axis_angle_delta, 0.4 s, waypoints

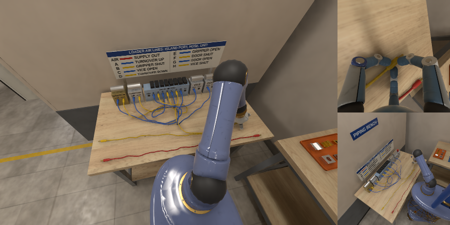R 377 -431 6, 9 -53 -85, -79 -55 26, 16, tips 0 -15 133, 15 8 133, -12 8 133. Base. Head -12 52. Camera 13 136 711, 60 -13 -79, -21 -98 0

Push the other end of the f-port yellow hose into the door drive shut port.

position: -0.1 -0.1 0.4; rotation: -1.00 -0.03 0.02 3.3; gripper: 0.0; thumb: 0.0 0.2 -0.2; index: -0.5 -0.3 -0.3; middle: 0.4 -0.3 -0.3
base: 0.0 0.0 0.0
